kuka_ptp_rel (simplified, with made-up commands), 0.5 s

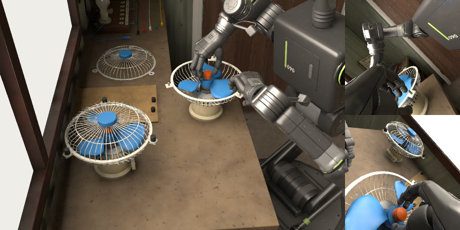R joints 150 42 -110 136 89 -77 95, 387 -123 980, 0 0 -100, 100 -4 0, 36, tips 15 21 125, 24 72 125, 7 72 125, -10 40 66, -21 39 60. L joints 77 44 -47 115 129 -68 -48, 365 41 987, -9 -50 -86, 35 79 -50, 25, tips 15 -27 125, 21 -67 125, 5 -66 126, -12 -68 121, -27 -69 109. Torso joints 172. Base. Camera 997 760 1698, -37 -67 -64, -87 48 -1

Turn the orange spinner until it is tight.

R: PTP_REL {A1 -12.39, A2 14.32, A3 7.14, A4 -7.21, A5 16.92, A6 16.56, A7 -69.57}
R: GRIP(35.7)
L: GRIP(24.8)
